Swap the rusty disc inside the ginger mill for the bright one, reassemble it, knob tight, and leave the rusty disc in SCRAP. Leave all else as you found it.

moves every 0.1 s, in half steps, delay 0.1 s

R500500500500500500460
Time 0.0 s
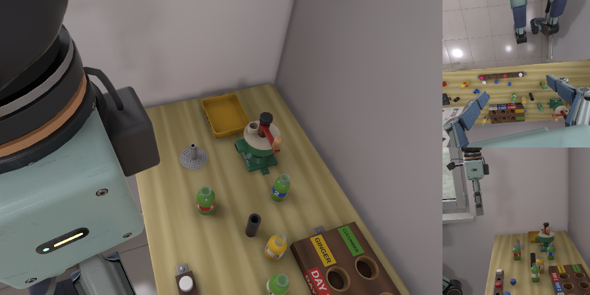C552 R480567271500600500451500587138e400461277

R506502510500510500460
R514506524500526500460
R529512549498550499460
R543516574498578499460
R553520591500596500460
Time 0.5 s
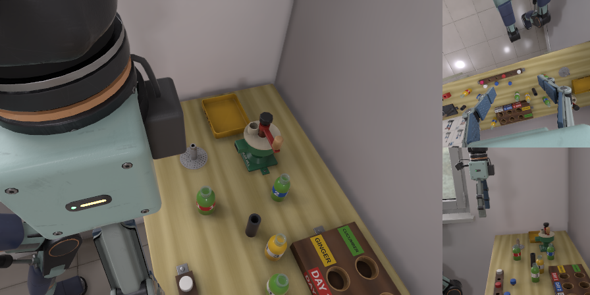C552 R483568277500600500469500595106e403462278

R558522599501606498470
R558522603501610498500
R558522603501610498500
R560524604502610497500
R559524601502610497500
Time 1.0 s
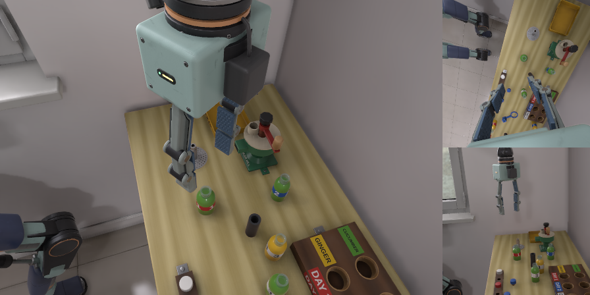C552 R500574306499600499569501573062e420468286

R558522603502612497500
R560522604501612498500
R560522604501610498500
R559522601499608497500
R556522598500606496500
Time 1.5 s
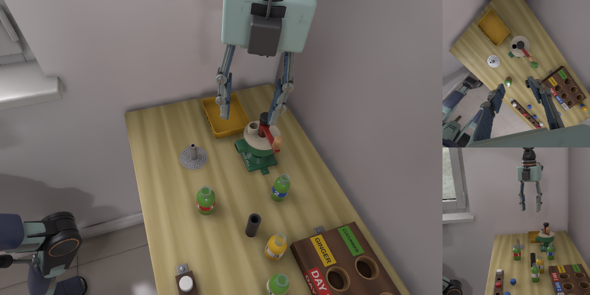C552 R515580334499600500598501478062e436482305

R555522597502604497500
R543530574502582497500
R530546548501554498500
R515550522501526498500
R505546507501510498500
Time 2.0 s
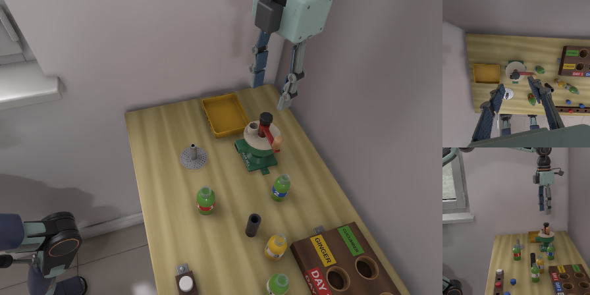C552 R526590354499600499558500419062e446503321

R502528501e505502496
R501512498
hold
hold
hold
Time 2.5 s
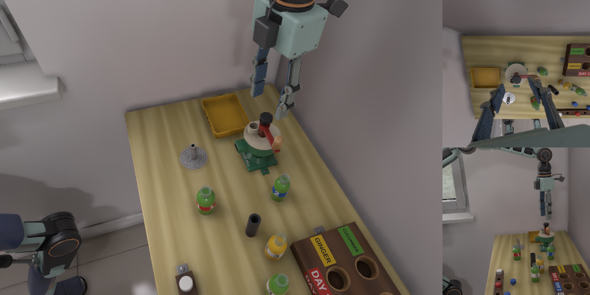C552 R526595354500600500556500417062e448505321

R500502500500500500481
R500514500
R502530501
R503544499
R503548499
R501538498
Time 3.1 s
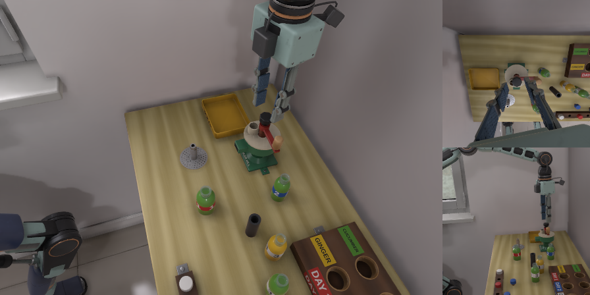C552 R527601354500600500556500417043e449507322

R500526500
hold
hold
hold
R500500500501500498470
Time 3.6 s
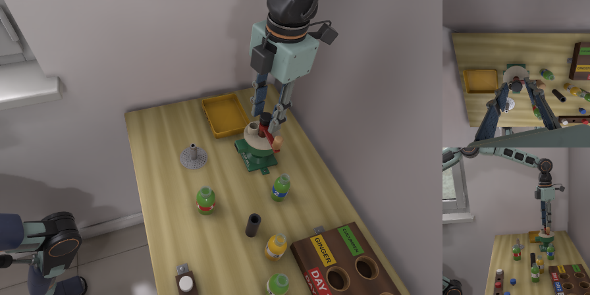C552 R527607354500600500556500417043e450510323

hold
hold
hold
hold
hold
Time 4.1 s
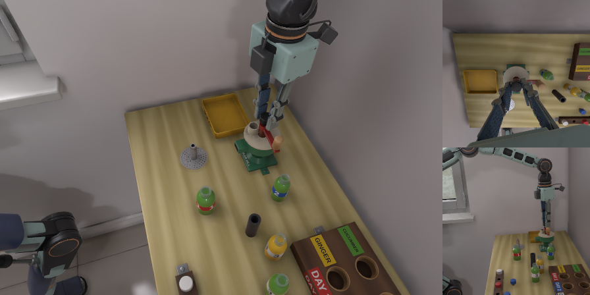C552 R527607354501600500556500417025e449509322

hold
hold
hold
hold
R500500500499482502500
R500500500499464502500
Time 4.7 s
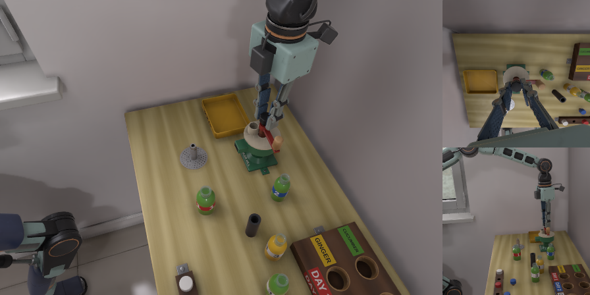C552 R527607354501600500556500417024e449509323

R500500500500446500500
R500500500499432502500
R500500500499414502500
R501500498499400502500
R501500498499394502500
